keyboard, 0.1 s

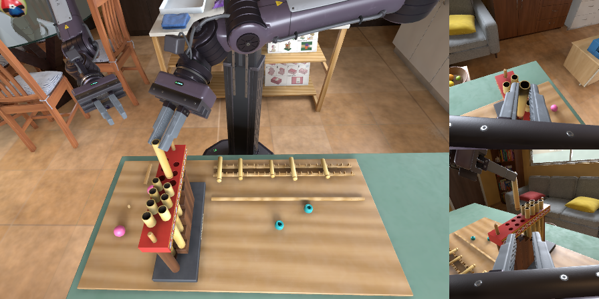R -284 373 439, 61 17 -77, -79 1 -62, 23. L -133 313 293, -44 50 -74, -86 0 51, 14. Base. Camera 662, -4 76 65, 100 5 0

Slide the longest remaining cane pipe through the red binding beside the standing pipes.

L> f7 x13
